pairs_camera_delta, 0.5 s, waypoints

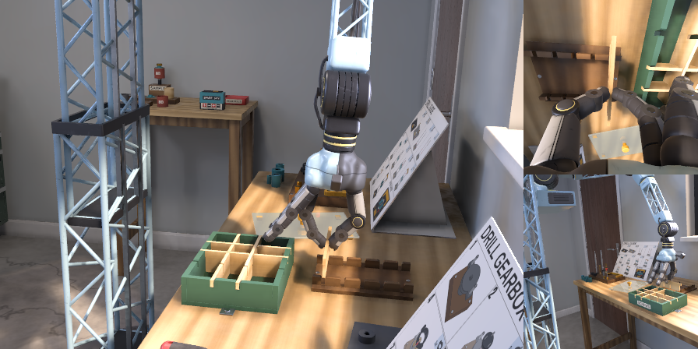R 127 121 1216, -9 96 27, -98 -12 13, 0, tips 0 -13 175, 30 109 169, 0 10 177, -30 106 171. Camera 516, 2 -96 -26

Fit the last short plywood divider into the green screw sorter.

position x=-49 y=-44 z=-33 rotation rx=+0.2 ry=-25.5 rz=-6.0 grip=+1 thumb thumb_x=+0 thumb_y=+18 thumb_z=-9 index index_x=+0 index_y=+0 index_z=+0 middle middle_x=+0 middle_y=-31 middle_z=-18 ring ring_x=+0 ring_y=+3 ring_z=-3
